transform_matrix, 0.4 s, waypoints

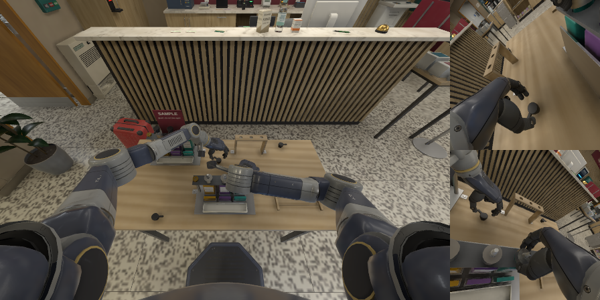R 404 -69 150, 0 1 -100, 91 -42 0, 28, tips 15 25 124, 24 68 125, 6 69 125, -10 43 55, -22 42 51. L 582 37 54, 0 0 -100, -26 97 0, 48, tips 15 -15 124, 24 -78 126, 7 -78 126, -10 -40 66, -21 -39 59. Base. Head 0 52. Camera 110 1 720, 61 0 -79, 0 -100 0
right matrix: 0.421 0.907 0.001 0.404 0.907 -0.421 0.012 -0.069 0.011 -0.004 -1.000 0.150; gripper: 0.028; thumb: 0.015 0.025 0.124; index: 0.024 0.068 0.125; middle: 0.006 0.069 0.125; ring: -0.010 0.043 0.055; little: -0.022 0.042 0.051
left matrix: -0.967 -0.255 0.003 0.582 -0.255 0.967 0.002 0.037 -0.003 0.001 -1.000 0.054; gripper: 0.048; thumb: 0.015 -0.015 0.124; index: 0.024 -0.078 0.126; middle: 0.007 -0.078 0.126; ring: -0.010 -0.040 0.066; little: -0.021 -0.039 0.059
base: 0.000 0.000 0.000
head: 0.001 0.907

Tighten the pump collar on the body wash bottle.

right matrix: 0.390 0.921 -0.001 0.404 0.921 -0.390 0.001 -0.069 0.000 -0.001 -1.000 0.151; gripper: 0.014; thumb: 0.017 0.035 0.122; index: 0.023 0.064 0.124; middle: 0.006 0.064 0.123; ring: -0.010 0.043 0.056; little: -0.021 0.041 0.052
left matrix: -0.964 -0.267 0.005 0.581 -0.267 0.964 0.004 0.036 -0.006 0.003 -1.000 0.053; index: 0.024 -0.079 0.126; ring: -0.010 -0.041 0.065
